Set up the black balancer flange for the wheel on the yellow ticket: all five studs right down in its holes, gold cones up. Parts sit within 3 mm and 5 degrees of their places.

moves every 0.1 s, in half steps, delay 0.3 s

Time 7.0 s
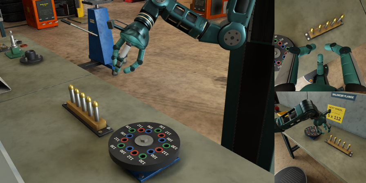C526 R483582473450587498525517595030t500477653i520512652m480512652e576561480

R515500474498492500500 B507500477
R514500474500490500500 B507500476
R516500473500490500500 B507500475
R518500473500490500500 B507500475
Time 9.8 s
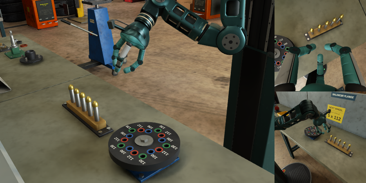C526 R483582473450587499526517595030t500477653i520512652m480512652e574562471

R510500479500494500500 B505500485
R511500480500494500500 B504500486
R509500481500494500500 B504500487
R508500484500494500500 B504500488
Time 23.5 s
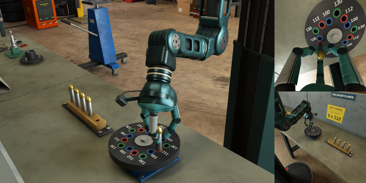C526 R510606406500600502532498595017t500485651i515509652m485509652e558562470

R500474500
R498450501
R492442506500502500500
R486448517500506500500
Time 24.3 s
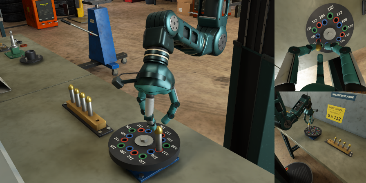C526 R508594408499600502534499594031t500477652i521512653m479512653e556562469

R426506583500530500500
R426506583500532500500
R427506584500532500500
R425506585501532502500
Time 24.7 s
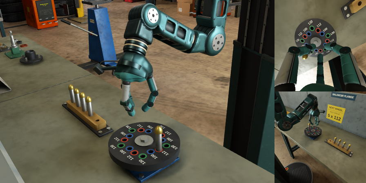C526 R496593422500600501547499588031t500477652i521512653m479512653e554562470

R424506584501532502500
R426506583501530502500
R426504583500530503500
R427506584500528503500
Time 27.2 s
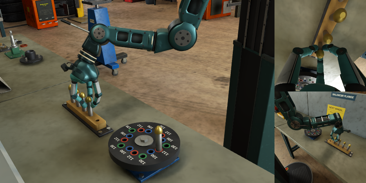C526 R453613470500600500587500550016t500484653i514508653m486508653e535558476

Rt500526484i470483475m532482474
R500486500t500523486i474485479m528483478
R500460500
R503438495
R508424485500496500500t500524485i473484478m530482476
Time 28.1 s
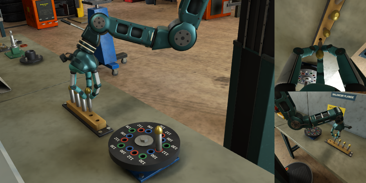C526 R454602469500600500586500550011t500486652i511506652m488507653e534558475

R557484409500476500500t500530480
R557494409500476500500
R557498409499476498500
R557500409499476498500
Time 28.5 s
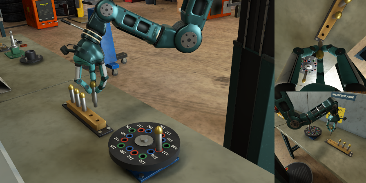C526 R461593456500600500580500559010t500486652i511506652m488507652e538559472

R557500409499476498500
R555500407500476500500
R555500407500478500500
R555500410499482498500
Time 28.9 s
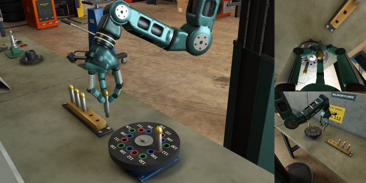C526 R475592434500600500567500574010t500486652i511506652m488507652e544560468

R548506421497486500500
R540514433497490500500
R528524453i466480469m536478466
R515528474m536478466
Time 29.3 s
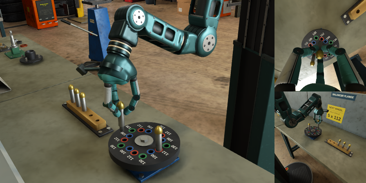C526 R487592415500600501555499584010t500486652i511506652m488507652e546560464

R506526492m536478466
R502516499m536477466
R500506500m536477466
Rm536477466
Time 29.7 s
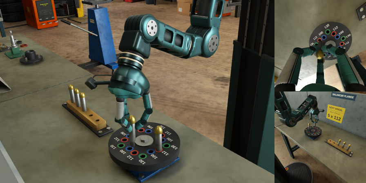C526 R493597404500600500551500586010t500486652i511506652m488507652e548560462

Rm536477466
Rm536477466
Rm536477466
R500500503m536477466
R498504501497498497500m536477466
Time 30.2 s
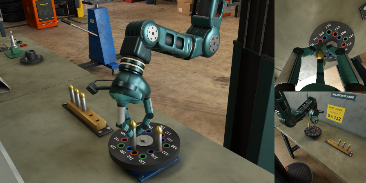C526 R493599404500600500551500586010t500486652i511506652m488507652e548560463

R498506501496498495500m536477466
R498508501m536477466
R500510500m536477466
R500510500m536477466
R500510500m536477466
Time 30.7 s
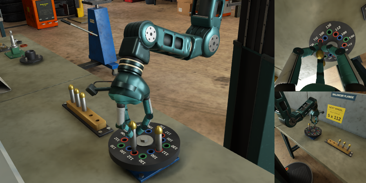C526 R493600404502600498550501586010t500486652i511506652m488507652e548560463

R501510502t499530480m536477466
R501510502t499530480m536477466
R501510502t499530480m536477466
R500512500t499530480m536477466
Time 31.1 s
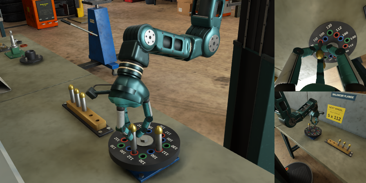C526 R493602404502600498550501586010t500486652i511506652m488507652e548560463

R500514500t499530480m536477466
R501514502t499530480m536476466
R501514502t499530480m536476466
R501512502t499530480m536476466
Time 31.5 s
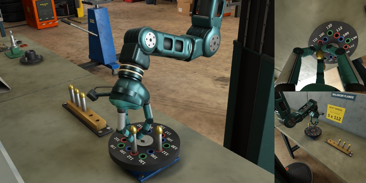C526 R493604404502600498550501586010t500486652i511506652m488507652e549560464

R501512502t499530480m536476466
R501514502t499530480m536476466
R501518502t499530480m536476466
R501522502t499530480m535476466
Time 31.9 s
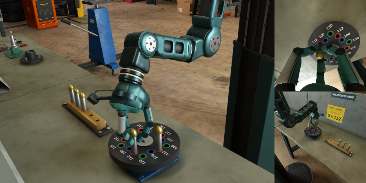C526 R493606404502600498550501586010t500486652i511506652m488507652e549561464

R503526503t499530480i466480470m535476466
R503528503503500497500i465480468m536479467
hold
hold
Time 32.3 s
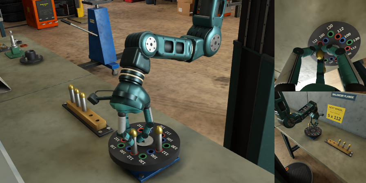C526 R493606404501600497550502586010t500486652i511506651m488507652e549561464

R501518502t500523486i472484478m529483478
R500510500t500508496i489494494m511494494
R500504500t500499500i500500501m500500501
R500502500t500499500i501500500m499500500
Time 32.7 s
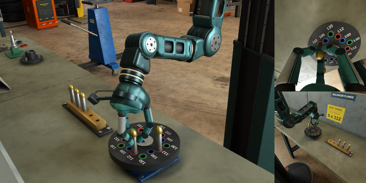C526 R493606404501600497550502586010t500486652i510506651m488507652e549561464

R499502498t500499500i501501500m499501500
Rt500498500i501501499m499501499
Rt500495499i505503499m496502499
R500500500t500492500i508505500m494504499
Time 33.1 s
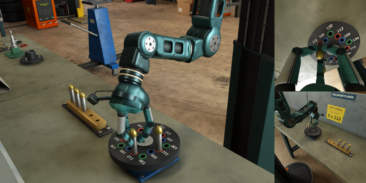C526 R493606404502600498550500586015t500484652i512507652m486508653e549561464

Rt500495500m494503500
Rt500497501i504502501m497502501
R500498500
R500492500
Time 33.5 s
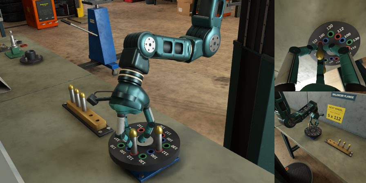C526 R493606404502600498550500586026t500478652i518510652m482511652e549561464

R500474500
R500454500
R498444501500502500500
R496448508500504500500
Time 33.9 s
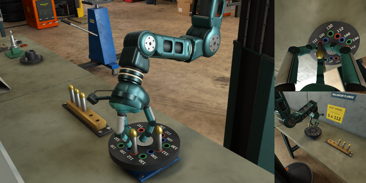C526 R493605404502600498550500586031t500476652i520512652m479512653e549561464

R483462527500506500500
R468478550502508499500
R454492572502512499500
R445500587501516502500
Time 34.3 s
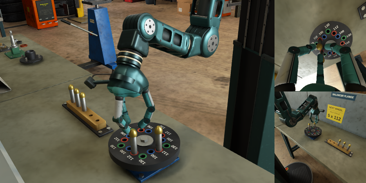C526 R493595405502600498551501586031t500476652i520512652m480512653e547560462

R442504593501518502500
R440506594501520502500
R440506594503522500500
R440506594503522500500
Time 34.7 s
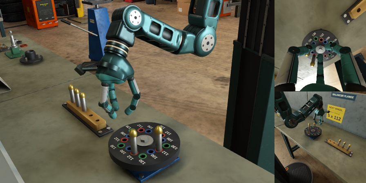C526 R483593421502600498560500580031t500476652i520512652m480512653e546560465

R440506594501520502500
R440506594501520502500
R442504593501522502500
R442504593504522502500
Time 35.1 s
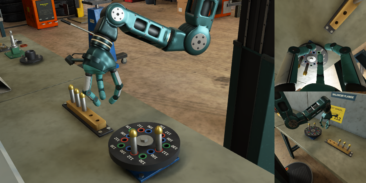C526 R470594441502600499572500570031t500476652i520512652m480512653e542560469

R442504593504518502500
R443506591501516502500
R448510582501514502500
R457518570501512502500
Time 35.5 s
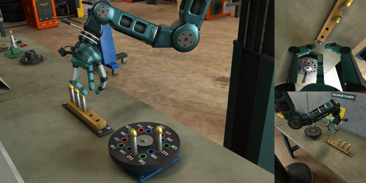C526 R458595461501600499581500558031t500476652i520512652m480512653e535558473

R472532547
R485544526501504502500
R495556509
R498562501
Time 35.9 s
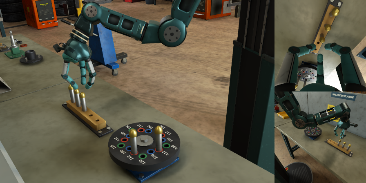C526 R447598477500600499587500550031t500476652i520512652m480512653e527555478

R502552499
R502536499
R502520499
hold
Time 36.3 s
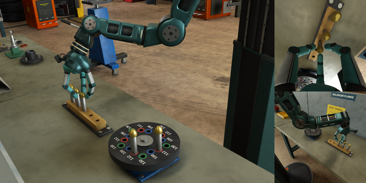C526 R446610479500600500587500549031t500476652i520512652m480512653e527555479

hold
hold
hold
Rt500503500i498499500m503498500
Rt500505500i496498500m505497500
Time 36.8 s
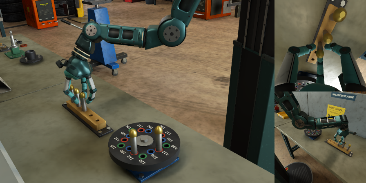C526 R446613479500600500587500549031t500476652i520512652m480512653e527555479

Rt500505500
Rt500505500i496498500m505497500
Rt500505500i496498500m505497500
Rt500505500i496498500m505497500
Rt500503500i496498500m505497500
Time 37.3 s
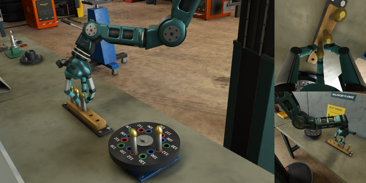C526 R446613479500600500587500549023t500481652i518510652m483510653e527555479

Rt500499500i498499500m501499499
Rt500512494i485491491m516491490
Rt500524486i472484479m529483477
R500496500t500532478i464479467m538478465
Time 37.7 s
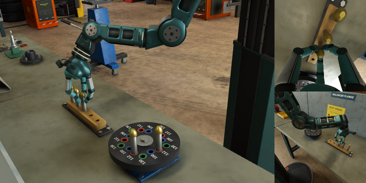C526 R446613479500600500587500549015t500485653i514508653m487507654e527555479

R498474501t500529481i467481472m535480470
R500448500500498500500t500522487i473484480m528483478
R508430494500496500500t500521488i474485481m527484479
R520424483500494500500t500523486i472484479m529483477
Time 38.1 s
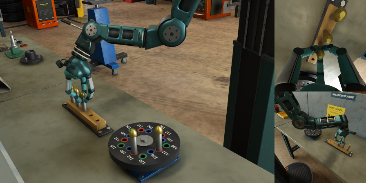C526 R446613479500600500587500549011t500487652i513507652m489507652e527555479

R542434465500490500500t500526484i469482475m532481473
R561446449500486500500t500528481i466480471m535480469
R575466437500482497500t500529480i465480469m536479467
R581478432500480497500
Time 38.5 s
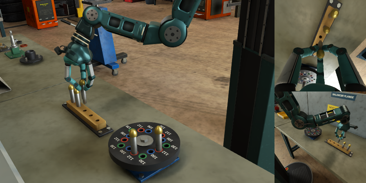C526 R449598477499600500585501552011t500487652i513507652m489507652e528555478

R583490431499478498500
R583496431499476498500
R583500431499476498500
R583500431500476500500
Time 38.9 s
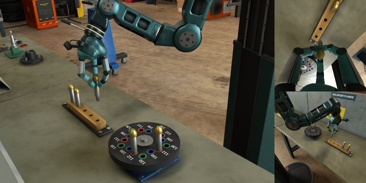C526 R465592464500600500578500563010t500487651i512507651m489507652e538559475

R583500431499476498500
R583500431499476498500
R581500432499478498500
R581500432499478498500
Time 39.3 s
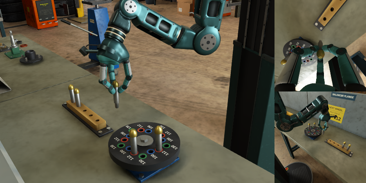C526 R482592449499600500565500576010t500487651i512507651m489507652e552561473

R579502432499480498500
R576504434500484500500
R566510445500490500500
R552518456499494498500
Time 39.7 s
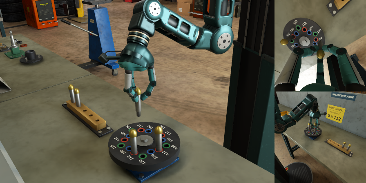C526 R500592434500600500552500585010t500487651i512507651m489507652e562562475

R532528473
R515530487
R503522497
R500510500
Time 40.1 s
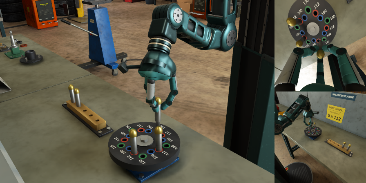C526 R512595424500600501546500589010t500487651i512507651m489507652e566562479

hold
R500500500
hold
hold
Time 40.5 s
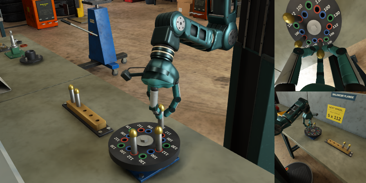C526 R513599423500600500546500589010t500487651i512507651m489507652e568561481

hold
R500502500
R500504497502500499500
R500508497
R499508498
R500510500
R501510502
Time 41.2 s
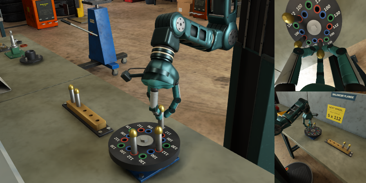C526 R513600423501600501546499589010t500487651i512507651m489507652e568561481

R501510502
R501508502
R501510502
R500512500
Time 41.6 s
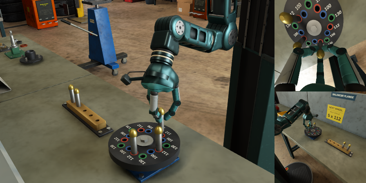C526 R513602423501600501546499589010t500487651i512507651m489507652e568561481

R500514500
R501514502
R501514502
R501514502
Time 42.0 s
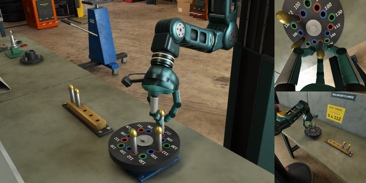C526 R513603423501600501546499589010t500487651i512507651m489507652e568561481

R501514502
R501514502
R501516502
R503520503
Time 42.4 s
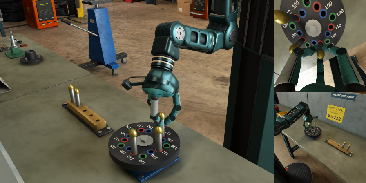C526 R514605423501600501546499589010t500487651i512507651m489506652e569561482

R503524503
R503526503
R503526503
hold
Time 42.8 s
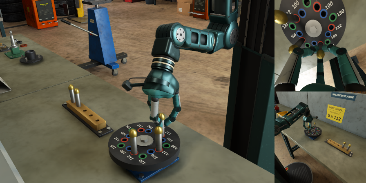C526 R514606423500600500546500589010t500487651i512507651m489506652e569561482

hold
R501518502t500516492i480489488m521488487
R501508502t500500501i499500500m501500500
R500504500t500499500i501500500m499500500
R498502501t500499500
Rt500499499i501500500m499500500
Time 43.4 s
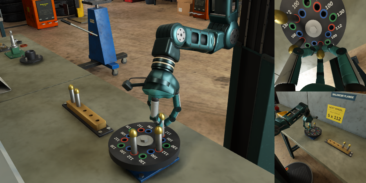C526 R514606423500600500546500589010t500487651i513507651m489506652e569561482

R500500500t500498499i501501499m499501499
Rt500493500i506503500m494504500
Rt500492501i507504501m492504500
Rt500494501i505503501m494503500
